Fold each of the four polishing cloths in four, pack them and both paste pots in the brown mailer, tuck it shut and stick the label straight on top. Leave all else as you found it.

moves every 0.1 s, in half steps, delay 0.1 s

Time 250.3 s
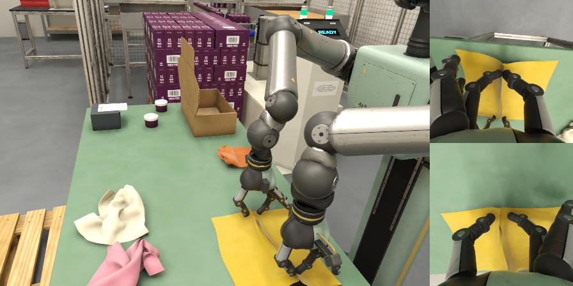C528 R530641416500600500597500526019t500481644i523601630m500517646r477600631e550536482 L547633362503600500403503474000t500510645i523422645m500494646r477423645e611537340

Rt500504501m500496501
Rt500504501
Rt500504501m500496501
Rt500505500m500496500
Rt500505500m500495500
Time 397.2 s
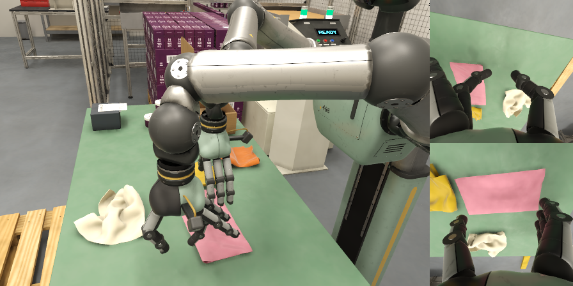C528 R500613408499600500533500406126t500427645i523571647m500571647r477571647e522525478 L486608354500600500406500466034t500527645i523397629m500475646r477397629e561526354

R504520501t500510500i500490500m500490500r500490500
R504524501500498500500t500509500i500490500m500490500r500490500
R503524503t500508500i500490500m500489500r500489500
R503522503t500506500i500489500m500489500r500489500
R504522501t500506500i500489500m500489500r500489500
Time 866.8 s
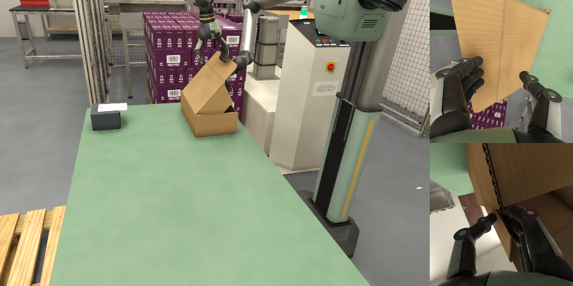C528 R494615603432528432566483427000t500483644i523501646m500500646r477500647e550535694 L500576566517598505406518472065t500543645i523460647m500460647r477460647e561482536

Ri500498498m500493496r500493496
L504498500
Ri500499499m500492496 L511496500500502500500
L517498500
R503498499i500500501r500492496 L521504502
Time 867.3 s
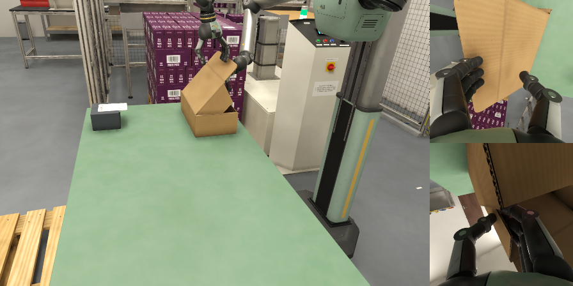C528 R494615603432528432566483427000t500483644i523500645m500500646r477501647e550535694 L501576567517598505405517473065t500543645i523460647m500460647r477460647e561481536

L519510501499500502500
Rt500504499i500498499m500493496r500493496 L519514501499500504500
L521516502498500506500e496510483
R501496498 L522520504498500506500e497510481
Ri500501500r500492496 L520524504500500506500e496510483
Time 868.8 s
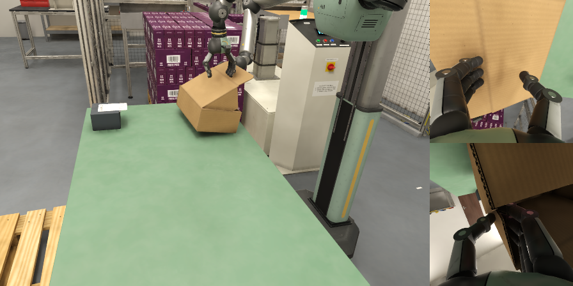C528 R494616603432528432566483427000t500481645i523499644m500499645r477500646e550535693 L507590568506600503404506472065t500543645i523460647m500460647r477459647e560485526

Lr500501501e496516505
hold
hold
L503504497r500501500
Lr500502500
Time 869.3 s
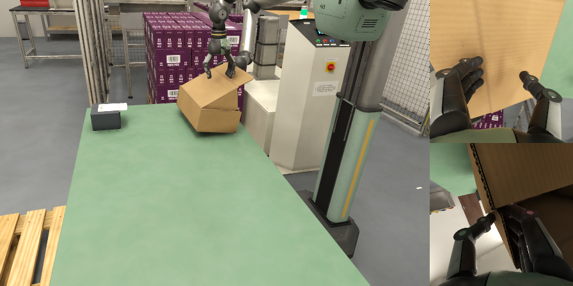C528 R493616603432528432566483427000t500481645i523499644m500499646r477501646e550535693 L506591568505600502404506472065t500543645i523460647m500460647r477459647e559486525

hold
hold
L503498497
L503492497r500501501
L503486499
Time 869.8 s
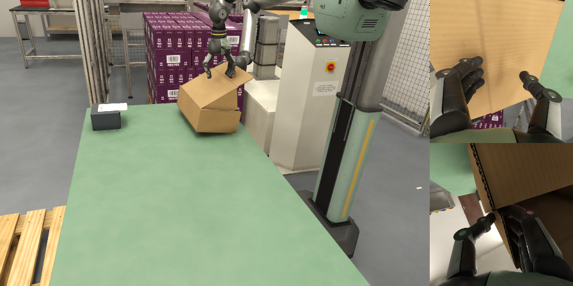C528 R493615603432528432566483427000t500481645i523499644m500499646r477501647e550535693 L506590568505600502404505472065t500543645i523460647m500460647r477461646e559486525

L503480499
L503476499r500498500
L503476497r500497500
Ri500501501 L503476497
L501476498502500501500r500497500
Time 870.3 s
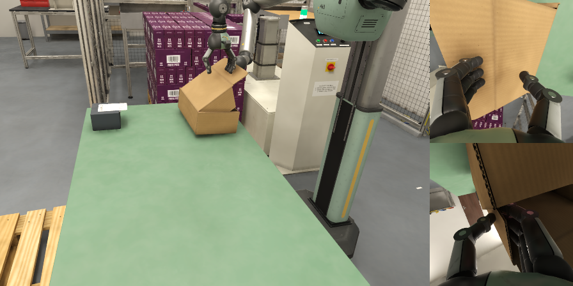C528 R493615603432528432566483427000t500481645i523499645m500499646r477500646e550535694 L506586568505600501404505472065t500543645i523460647m500460647r477461647e560483525

L500476496504500500500
Ri500499499r500494496 L500476494504500500500
L501478492504500500500r500498500
L499478491504500500500r500499500
Ri500500501m500494497r500494497 L497476490504500500500r500501500
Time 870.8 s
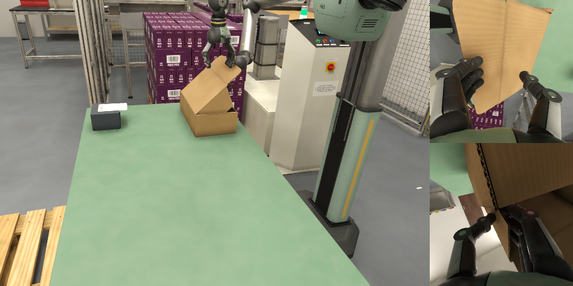C528 R493615603432528432566483427000t500481645i523500645m500499646r477499646e550535694 L506580567505600505404506472065t500543645i523460647m500460647r477459647e561480522

L497478490505500498500r500501500
L498480488
Ri500498499 L498480488503498499500
L498482488503498499500
L499488491503500499500
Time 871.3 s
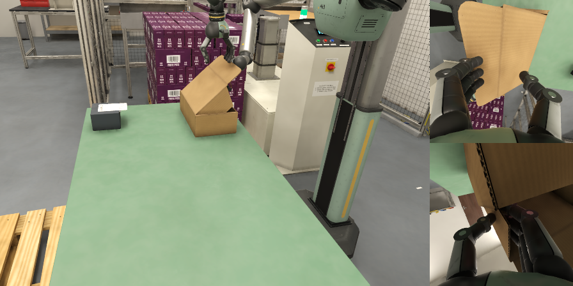C528 R493615603432528432566483427000t500481645i523500646m500499646r477499646e550535694 L504574565506599508404508472065t500543645i523460647m500460647r477459647e562477520

Ri500500499
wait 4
Rt500507497i500500501 L503498497
hold
Ri500498499r500495498
L505498498
hold
Ri500500501 L505498498502498501500t500498500i500502500m500502500r500502500
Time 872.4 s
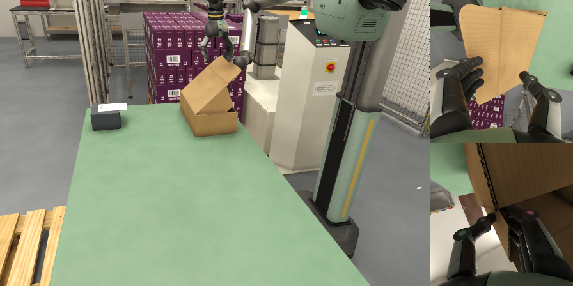C528 R493615603432528432566483427000t500482644i523500645m500499646r477499646e550535694 L504573564507599509404509472065t500543645i523460647m500460647r477459647e563477519

L506496491503494497500t500495500i500505500m500505500r500505500
L508496486506488491500t500491500i500509500m500509500r500508500
Ri500498498 L510496480509478488500t500489500i500511500m500511500r500511500
L513496477512472486500t500488500i500510500m500511500r500511500
Ri500500499 L515496474514470482500t500497500i500502500m500502500r500502500
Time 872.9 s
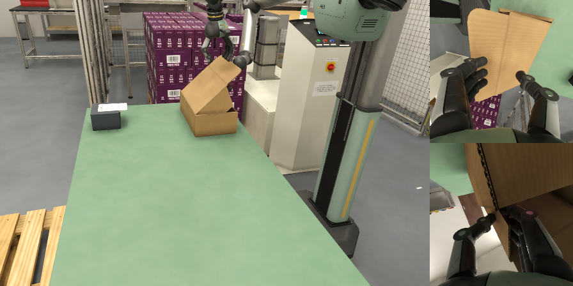C528 R493615603432528432566483427000t500482644i523500646m500499646r477499646e550535694 L505572561511598515409517461048t500534645i523469647m500469647r477468647e563478516

L515498474512470481500i500501500m500501500r500501500
L516498476511472483500t500498500i500503500m500502500r500503500
L516498476514470482500t500498500i500501500m500501500r500502500
L516498476514470482500t500494499i500502499m500503499r500503499
Ri500498499 L516498476513470484500t500498500i500502500m500502500r500501500
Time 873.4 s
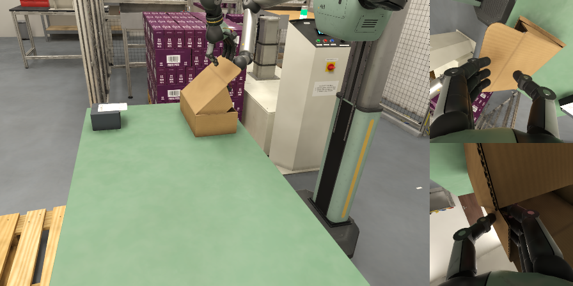C528 R493615603432528432566483427000t500482644i523501645m500499646r477499646e550535694 L508572555521592532428537441040t500530645i523473647m500472647r477473647e563484505

L516500476513470484500m500501500r500502500
Ri500499500r500495497 L518500477514470482500t500496500i500503500m500502500r500503500
L518500477514470482500t500499500i500501500m500501500r500501500
L516500476512472481500
L517500479512470481500i500499500r500499500
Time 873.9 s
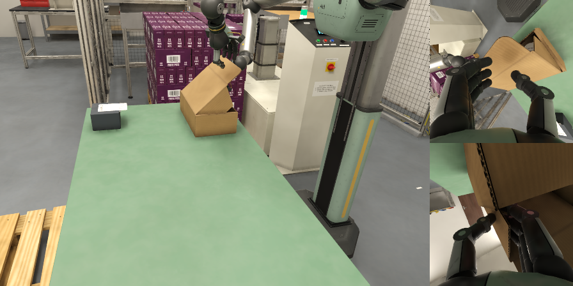C528 R493615603432528432566483427000t500482644i523501646m500499646r477499646e550535694 L512572549524583549455555430034t500527645i523475647m500475646r477475647e567491492

L516500481513470484500
L519502480513472484500
L520502478514470482500
L520504478514470482500
Ri500501500 L520506478513470484500
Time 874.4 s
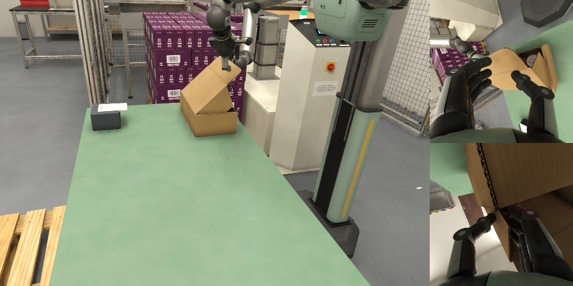C528 R493615603432528432566483427000t500482644i523501646m500499646r477499646e550535694 L515572544521572566486569429035t500527645i523474647m500475646r477474647e573500479

L522506478513470484500m500499500
Ri500498499 L522506478514470482500
L519508480514470482500
L518510481513470484500
Ri500500501 L519510484513470484500e547538463
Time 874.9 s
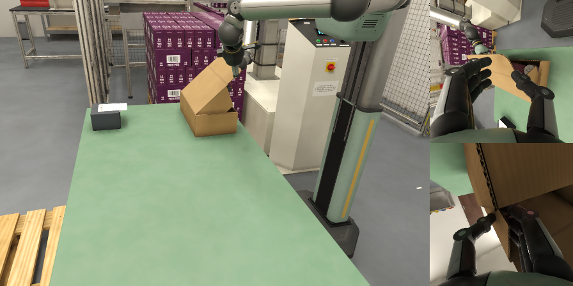C528 R493615603432528432566483427000t500482644i523500645m500499646r477499646e550535694 L520575538510560580520577440035t500527645i523474647m500474646r477474647e587515463

L520510487514470482500e550534466
L519510490514472482500e545538473
Ri500498498 L516512493513470484500
L514512497513470484500
Ri500500499 L515512500513470484500
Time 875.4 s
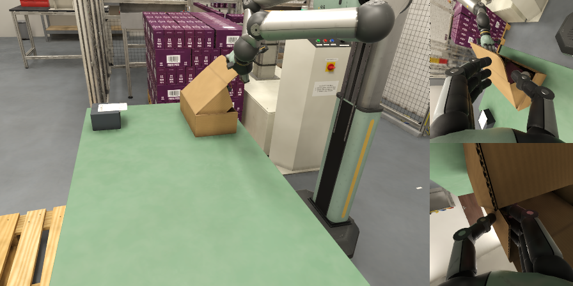C528 R493615603432528432566483427000t500482644i523500646m500499646r477499646e550535694 L523578536498550587545578457036t500527645i523474647m500474646r477474647e599523456

L512512503513470484500
L512514503513470484500
L511516504514470482500
Ri500498499 L511516504511470483500
Ri500499500 L511512504510476487500
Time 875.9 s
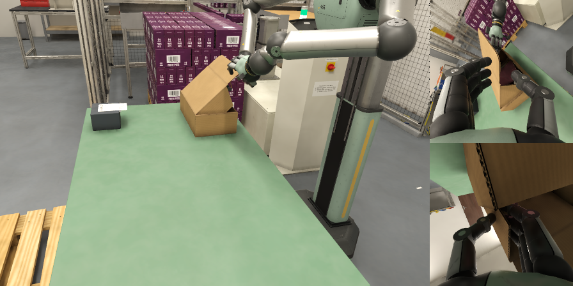C528 R494615603432528432566483427000t500482644i523501645m500499646r477499646e550535694 L526582536481541589567572482036t500527645i523474647m500474646r477474647e613532452

L509508504508484490500
L506504502504490495500
hold
hold
hold
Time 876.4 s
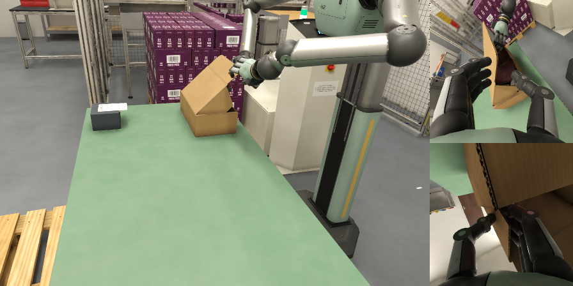C528 R494615603432528432566483427000t500482644i523501646m500499646r477499646e550535694 L527583537473538588573568492036t500527645i523474647m500474646r477474647e619536451

hold
L501500503
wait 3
L500498506t500497500i500503500m500503500r500504500
L495498513t500496500i500505500m500505500r500505500
L490500520t500496500r500505500
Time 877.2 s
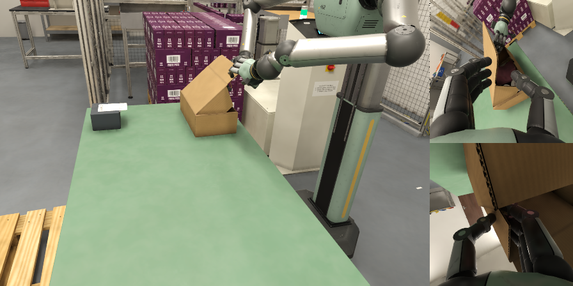C528 R494615603432528432566483427000t500482644i523501646m500499646r477499646e550535694 L526584538473538588573568492033t500526645i523475647m500475646r477476647e619536451

L488500525501500498500t500496500i500505500m500505500r500505500
L487502527t500496500i500505500m500505500r500505500
L487500527501500498500t500496500i500505500m500505500r500505500
L491500522t500496500i500505500m500505500r500505500
Ri500500501 L496500516t500496500i500505500m500505500r500505500
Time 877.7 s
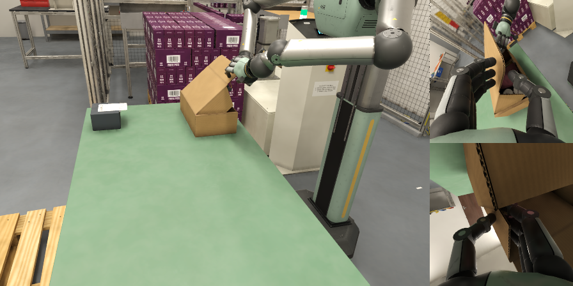C528 R494615603432528432566483427000t500482644i523501646m500499646r477499646e550535694 L522584545474538589574567493020t500521645i523483647m500482646r477483647e614538454

L499500508t500496500i500505500m500505500r500505500
Ri500498499r500496498 Lt500496500i500505500m500505500r500505500
Lt500496500i500505500m500505500r500505500
Lt500496500i500505500m500505500r500505500
Ri500501500r500495498 Lt500496500i500505500m500505500r500506500
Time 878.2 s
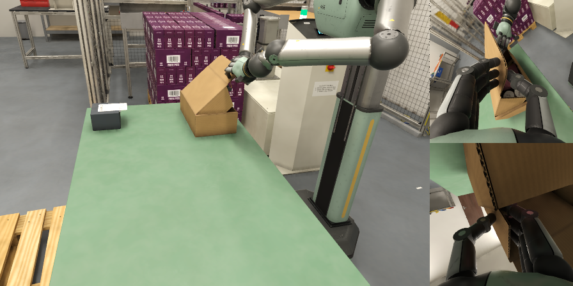C528 R494615603432528432566483427000t500482644i523500646m500499646r477499646e550535694 L521584546474538589574567493008t500515645i523490647m500489647r477490647e612539455

Lt500496501i500505500m500505500
Lt500496500i500504500m500505500r500500499
Ri500498499r500496498 Lt500496498i500502499m500502499r500504498
Lt500486493i500507496m500507496r500509496
Lt500478487i500512494m500512494r500514494
Ri500499500r500495498 Lt500476485i500513493m500513493r500515493
Rt500505498i500500501m500495497r500496498 Lt500476486i500513494m500513494
Rt500502499i500501500m500498499r500499499
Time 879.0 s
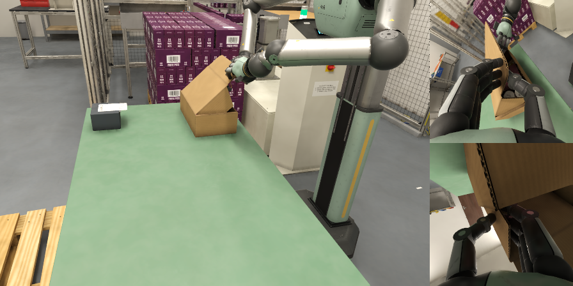C528 R494615603432528432566483427000t500482644i523501646m500499646r477499646e550535694 L521584546474538589574567493000t500511644i523495646m500495646r477495646e612539455

Rt500499500m500501500r500501500
Lr500514494
Rt500499500i500501500m500501500r500501500
Rt500499500i500502500m500501500r500501500
Rt500497500i500504500m500503500r500503500
Rt500492500i500509500m500509500r500509500
Rt500487500i500516501m500515500r500515500
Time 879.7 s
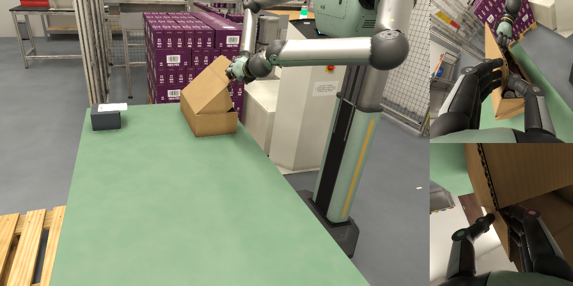C528 R494615603432528432566483427006t500478644i523504646m500502646r477502646e550535694 L521584546473538589573567493000t500511644i523495646m500495646r477495646e612539455

Rt500483500i500517501m500519500r500519500
Rt500485500i500518500m500520500r500520500
Rt500488500i500516500m500518500r500518500
Rt500490500i500515500m500516500r500515500
Rt500491500i500513500m500513500r500512500
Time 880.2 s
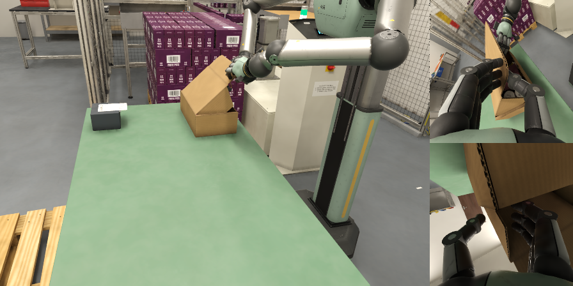C528 R494615603432528432566483427050t500460645i523527646m500527646r477528646e550535694 L521584546473538589574567493000t500511644i523495646m500495646r477495646e612539455

Rt500495500
hold
Rt500501500
hold
Rt500503500
R503498499
R505498498t500503500e507506505
R521492502t500503500e519508518
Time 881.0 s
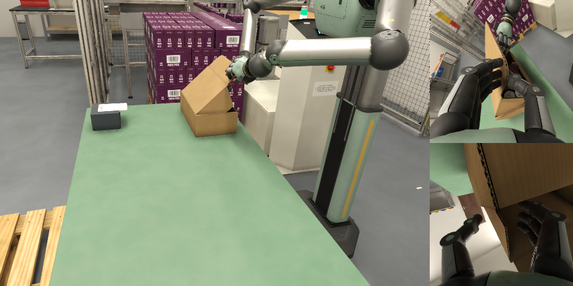C528 R494615602432528432566483427064t500456645i523538646m500538646r477537646e550535694 L521584546473538589574567493000t500511644i523495646m500495646r477495646e612539455

R537484510502500501500t500504500e530504533
R551476523506496500500e542490551 L504500500499500502500
R557468536511492500500e554474565 L504500500498500506500
R545464550517488500500e562458570 L506502500496502511500
R525464555522484500500e561444568 L508504501494502515500
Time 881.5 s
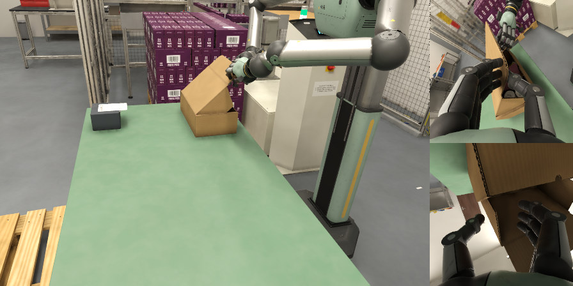C528 R504611607433531432567486428060t500460645i523538646m500538646r477537646e560533705 L521584546472538588572569493000t500511644i523495646m500495646r477495646e613539455

R508464551526482500500 L508506501494500521500
R497462540528482500500 L510508502492500525500
R494464530528482500500 L510508502491502529500e516496493
R495464528529482499500 L508510501490502530500t500476486i500515493r500511495
R497466523527482498500 L506510500490500530500
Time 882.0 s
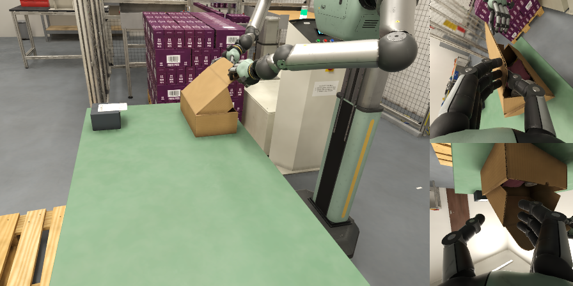C528 R506601620445548432579504439060t500460645i523538646m500538646r477537646e576516720 L523587547465537586554583487000t500511644i523493646m500495646r477497646e618540453

R497468518526482500500 L508510501489500532500
R498476510522486500500 L508510501489500532500
R499482504516490498500 L506510502490500530500i500518492r500508496
R502490501509494499500 L504508501491500527500
L504506501491500522500r500505498
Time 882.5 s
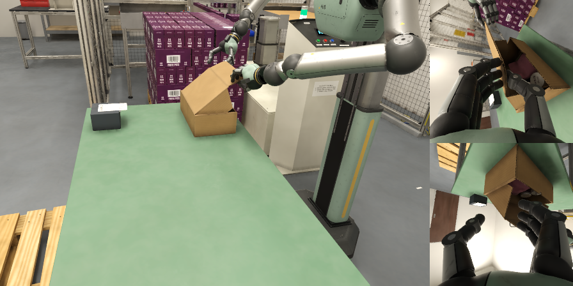C528 R506595623453561436586514450060t500460645i523538646m500538646r477537646e579512722 L524589547456533583532593481000t500511644i523492647m500495646r477499645e622541452

hold
R502498501 L504500501
L502498501499500504500
L502498501
hold
